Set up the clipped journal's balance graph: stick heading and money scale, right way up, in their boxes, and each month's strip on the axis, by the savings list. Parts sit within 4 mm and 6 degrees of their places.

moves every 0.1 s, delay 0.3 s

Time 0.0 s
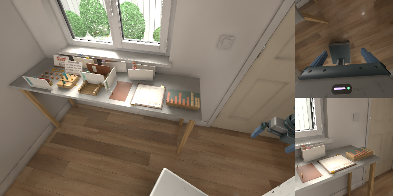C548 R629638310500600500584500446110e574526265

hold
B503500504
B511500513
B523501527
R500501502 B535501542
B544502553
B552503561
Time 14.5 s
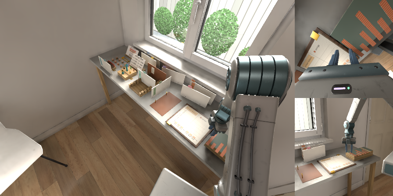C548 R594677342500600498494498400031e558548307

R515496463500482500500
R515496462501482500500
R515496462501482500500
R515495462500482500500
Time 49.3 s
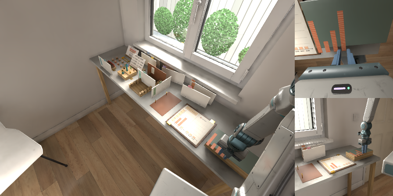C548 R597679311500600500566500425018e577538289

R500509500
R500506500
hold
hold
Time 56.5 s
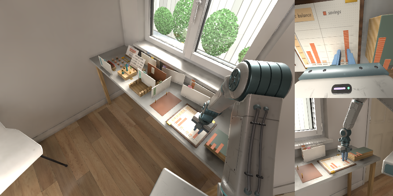C548 R578690353497600502567504426018e566554312

hold
hold
hold
R500499500
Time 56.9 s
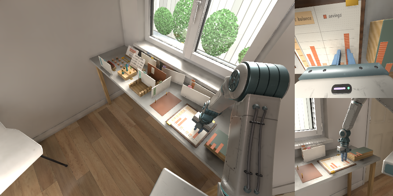C548 R579692354497600503567504426018e567556313

R500493499
R502482493
R506474484
R511474473
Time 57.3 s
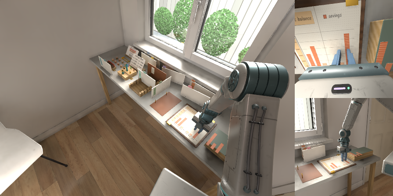C548 R579692354498600502567503426018e566555313

R514477464499500499500
R516482459
R516486457498500499500
R517489455
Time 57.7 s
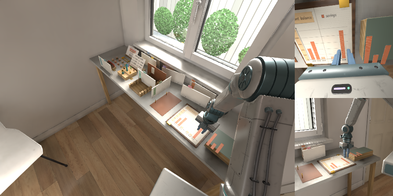C548 R581684349497600503567504426018e567547305

R516490456499500499500
R513496463499500499500
R510504473
R506511486
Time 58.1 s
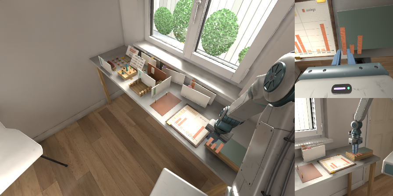C548 R588676328499600501567502426018e570538293

R502514495499500500500
R500509500
hold
R500500500
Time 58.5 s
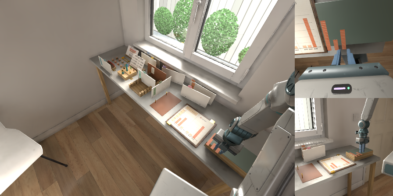C548 R592677316499600500567501426018e574537289

hold
hold
hold
hold
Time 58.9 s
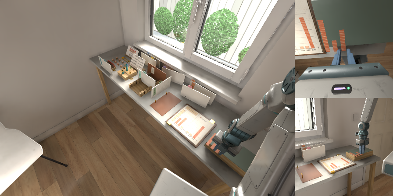C548 R592679316499600500567500426018e575538291

R500502500
R500505500
R500506500
R500506500
R500508500
R500509500
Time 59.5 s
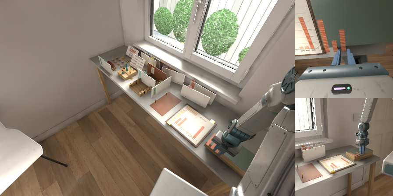C548 R592680316499600500567500426018e575539292

R500506500
hold
hold
hold
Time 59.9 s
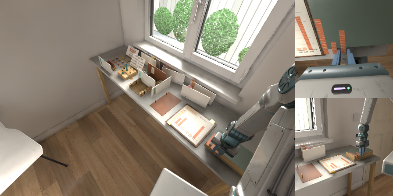C548 R592683316499600500567500426018e577541294

R500500500500500499493
hold
hold
hold
R500499500
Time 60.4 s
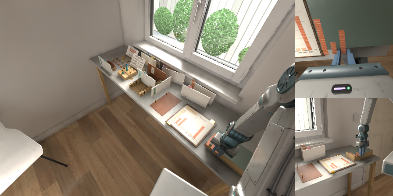C548 R592684316500600500567500426018e577541295

R500498500
R500498500
hold
R500499500
